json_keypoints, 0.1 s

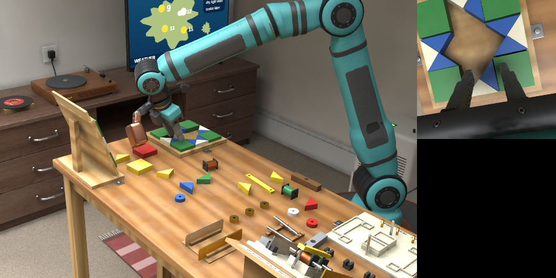R 606 -370 38, -41 -5 -91, -12 99 0, 41. Base. Camera 1343 897 702, -51 -75 -42, -83 55 3
{"arm": {"points": [655.2, -364.2, 147.2, 610.1, -400.4, 37.7, 602.7, -340.3, 37.7]}, "base": [0.0, 0.0, 0.000]}

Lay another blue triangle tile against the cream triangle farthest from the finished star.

{"arm": {"points": [655.1, -364.0, 155.2, 610.0, -400.2, 45.8, 602.6, -340.0, 45.7]}, "base": [0.0, -0.1, 0.000]}
